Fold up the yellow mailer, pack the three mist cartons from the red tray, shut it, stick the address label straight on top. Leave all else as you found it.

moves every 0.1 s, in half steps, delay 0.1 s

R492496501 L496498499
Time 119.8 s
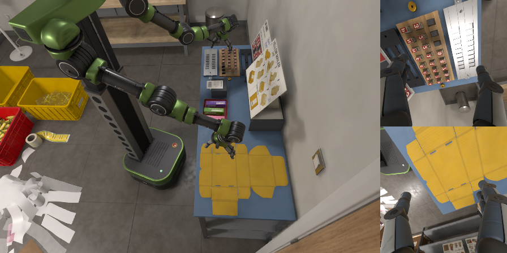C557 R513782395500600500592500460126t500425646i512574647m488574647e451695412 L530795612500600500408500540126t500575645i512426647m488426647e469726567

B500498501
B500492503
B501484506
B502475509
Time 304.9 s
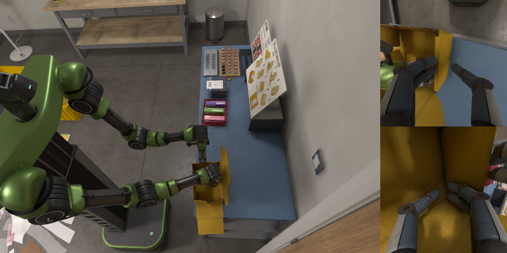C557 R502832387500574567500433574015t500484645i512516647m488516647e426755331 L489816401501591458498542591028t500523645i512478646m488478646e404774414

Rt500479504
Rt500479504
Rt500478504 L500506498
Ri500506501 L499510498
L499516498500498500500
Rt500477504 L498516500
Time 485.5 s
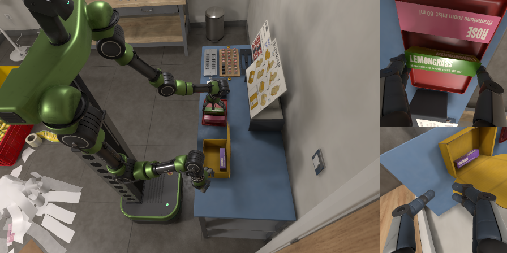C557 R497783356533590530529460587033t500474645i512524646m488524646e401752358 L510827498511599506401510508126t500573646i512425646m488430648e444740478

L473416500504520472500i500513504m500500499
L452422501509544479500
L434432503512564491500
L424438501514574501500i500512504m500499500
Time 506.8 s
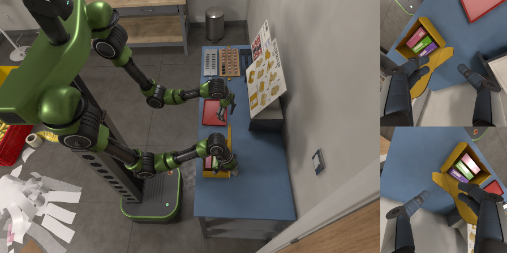C557 R521775369504597523436485575055t500463645i512535646m488535646e425746361 L526775445501597477573515567055t500536646i512465647m488465647e431746462

hold
hold
hold
R504524509 L502526492
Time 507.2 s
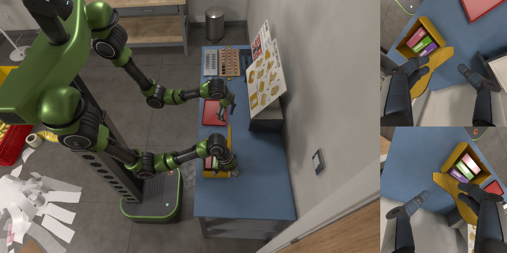C557 R521775368504597523436485575055t500463645i512535646m488535646e425746361 L526775445501597477573515567055t500536646i512465647m488465647e431746462

R508550516 L506552483
R511572523 L508574475
R511578523 L508576475498498500500
R509568523502508499500 L507568477496490499500
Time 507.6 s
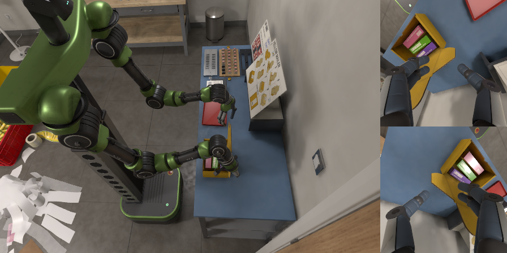C557 R522783371504597523436485575055t500463645i512535646m488535646e425746362 L527783442501597477573515567055t500536646i512465647m488465647e431746461

R508554520504520499500 L505554479494478499500
R503530515509538498500 L500532484490462500500
R497512512513552499500 L495512486488448499500
R492500508515562497500 L490500491485438501500
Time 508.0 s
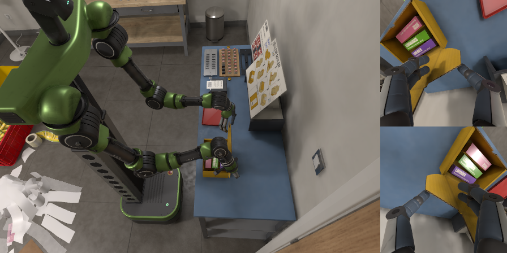C557 R524792374508596525446483583055t500463645i512535646m488535646e425746363 L528792438505596473563518576055t500536646i512465647m488465647e431746460

R486496509517566498500 L483494492484434500500
R481494510516568500500 L479494493483432502500
R477492511516568500500 L475494492483432502500
R476492515516568500500 L474494488483432502500
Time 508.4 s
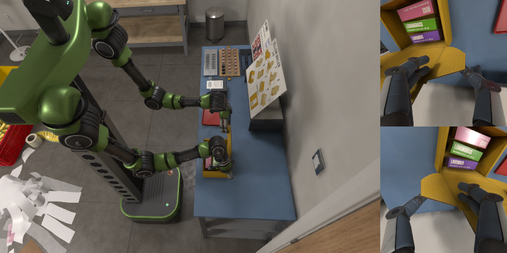C557 R522791376519594529480474595056t500463645i512535646m488535646e423747363 L526791437515594468530526592055t500537646i512465647m488465647e429746460

R477492521516566500500 L475492482483434502500
R479492528522564503500t500502500 L477492476478436505500
R482492533528558504500 L478490472473440508500
R485490527540544503500t500503500 L481490475461456507500t500497500m500498500
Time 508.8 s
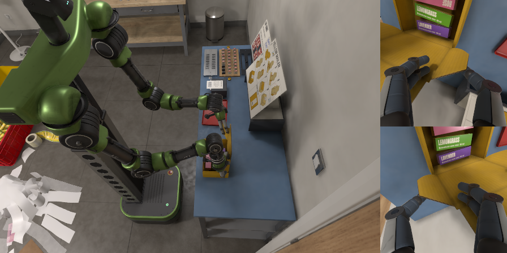C557 R519790379530591530517464592057t500461645i512535646m488535646e421748363 L522790434527590466494536593057t500539646i512465647m488466647e427747460

R485488519549526499500 L484490482452474505500
R486488509557504495500t500504500 L485490492442496501500
R485488503560486489500 L486488499439514498500
R486490497563476486500t500504500 L486488505435524495500t500496499m500501500
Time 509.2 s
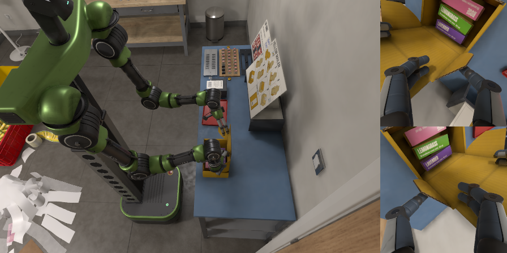C557 R517788383535580549528441576056t500462646i512535646m488535646e418749361 L520789431530579447481559578057t500538646i512465647m488464647e424748463

R487492493563472486500t500504500 L488490507436528493500
R490494491563472486500 L489494510436528493500
R490496489563474486500 L491496510436526493500
R492496490564474488500 L493496511435526495500
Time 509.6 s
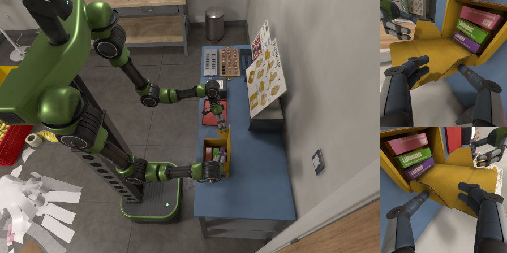C557 R515787382530554579512416553055t500463646i512535646m488535646e414750357 L518787431521553418493584553055t500537645i512465647m488465647e421749468

R493496488564474488500 L495496513435526495500
R495498486564478488500 L497500514435522497500
R495502486566482491500 L498502516433518499500t500498500
R497506485567484493500 L498506516432516501500
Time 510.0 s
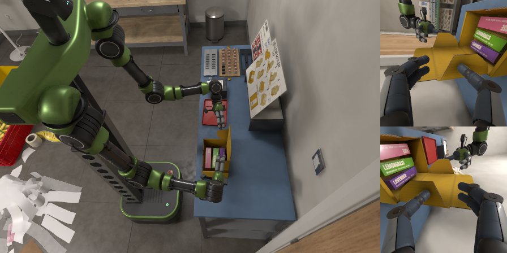C557 R514786381520519596501402519054t500464646i512535646m488535646e419748352 L517786433508519402501598519054t500536645i512465647m488465647e426748472

R498504483561488494500 L500504518438512502500
R504500474528496496500 L507500524473504500500t500499501
R508494467488504499500t500501499 L511494531513496499500
R512490460454510504500 L516490539546492496500
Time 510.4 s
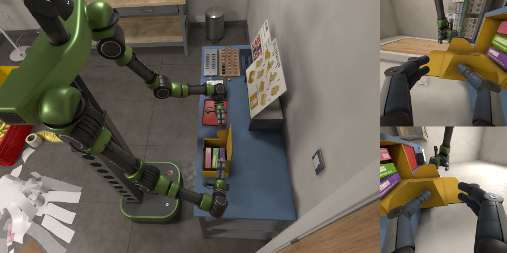C557 R515786377514491599498400491053t500466646i512535646m488535646e428744347 L518786437503491400500600491053t500534645i512465647m488465647e437743477

R510488459443512505500t500499499 L516488539558490497500t500501500
R507490469456510504500t500498500 L512492529544490498500
L507494516525494500500t500501500
Rt500498501 L503500505t500501500
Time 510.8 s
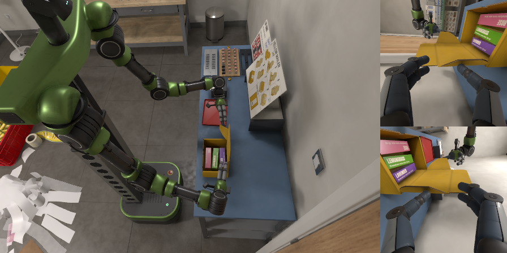C557 R516785371520518596500402519053t500465645i512535646m488535646e424746348 L521785442508518402502598518054t500535646i512465647m488465647e433745476

R502502499498500500500 Lt500501500
R500500500
hold
hold
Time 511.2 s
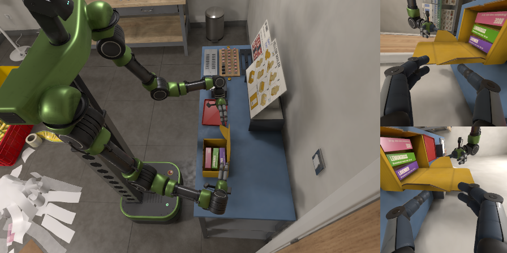C557 R517786371520520596501402521055t500463646i512535646m488535646e424746348 L521786443508520402501598521055t500536646i512465647m488465647e432745476

hold
R494496501 L494496501
R494496501
hold
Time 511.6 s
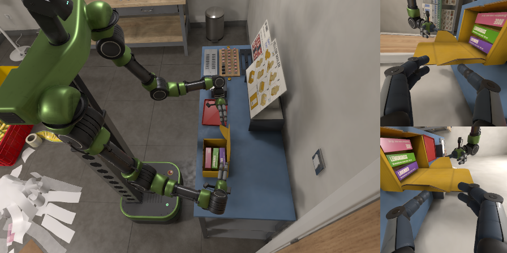C557 R517785371520520596500402521055t500463646i512535646m488535646e424746348 L521785443508520402501598521055t500536646i512465647m488465647e432745476

R496498501
hold
hold
R499492498t500501500m500499500 L494500507i500501500m500501500
R507462481t500509500i500491500m500491500 L477506536
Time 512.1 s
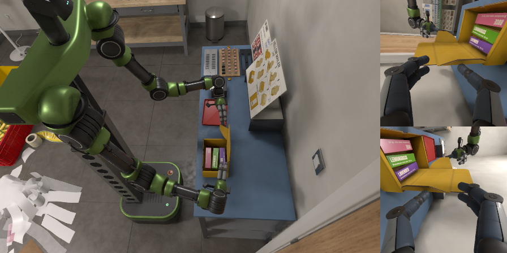C557 R516785371520520596500402520055t500463646i512535646m488535646e423746348 L521785443508520402501598520055t500536646i512465647m488465647e432746476

R516432465499502504500t500503499i500498500m500498500 L456514564502500499500
R519428470500510518500t500513497i500490498m500490498 L440528564520504501500
R515444487502520535500t500505500i500496500m500495500 L433542542541508501500
R509464504502528552500i500496501 L428552518559510504500
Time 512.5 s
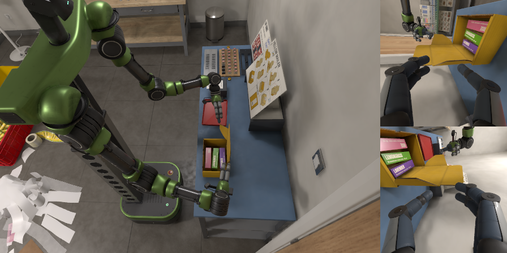C557 R519776367522522595506402521039t500472644i512528645m488528646e426745346 L514789451507526404501597526054t500536646i512465647m488465647e428747477

R507476514503534558500t500501501i500497501m500498501 L427556505569512504500
R508484516504536554500t500508498i500494499m500494499 L428558502571512504500t500499500
R508486518506536546500t500501500i500498500m500498500 L431560498569514504500
R508486520507534539500t500506499i500495499m500495499 L446568483554510505500
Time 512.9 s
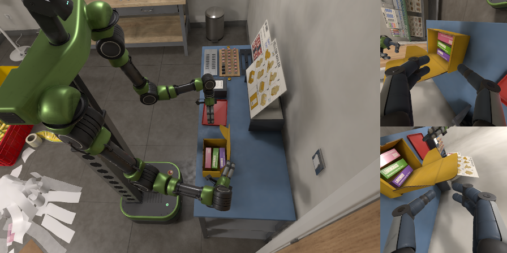C557 R521772368532528590540409514029t500477644i512524646m488523646e427745347 L502799453501560420502580560054t500536646i512465647m488465647e417750472

R507486522510534535500t500497502i500501501m500502501 L467576464538508503500
R507486524511532533500t500497501 L489584444522504501500
R506492528511530533500 L501586434
R506500545508520527500m500501500 L504568448
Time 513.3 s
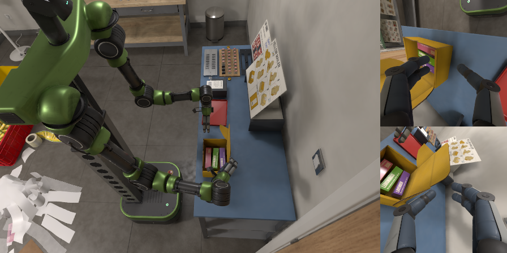C557 R523770372543532584559419500031t500476645i512523647m488524647e426745348 L497813447496576435504565576053t500535646i512465647m488465647e412751469

R505508559506510520500 L503546470
R502508552 L500528492
L498522500
hold
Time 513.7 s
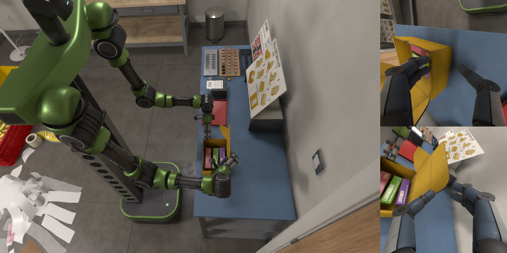C557 R524771380545534582568427493033t500475646i512524647m488524647e426746351 L498821442496577436504564577053t500535646i512465647m488465647e414751468

hold
L496504499
Li500503500
Lm500503500
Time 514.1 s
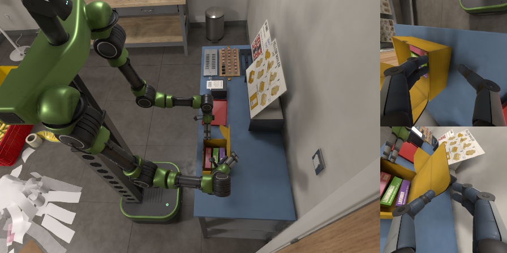C557 R524771381545534583568427493033t500474646i512524647m488524647e426746351 L498822442497576436504565576055t500535646i512463647m488463647e414751468

hold
Li500504500m500504500
hold
R500500500 Li500505500m500505500
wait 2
Li500506500m500505500
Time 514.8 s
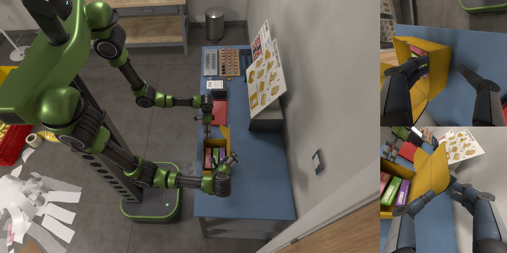C557 R524772381545534583568427493033t500474646i512524647m488524647e426746351 L498822442497576435504565576055t500535646i512464647m488464647e414751468

hold
Li500506499m500506499
hold
R500498516499500504500
R500498543500500510500
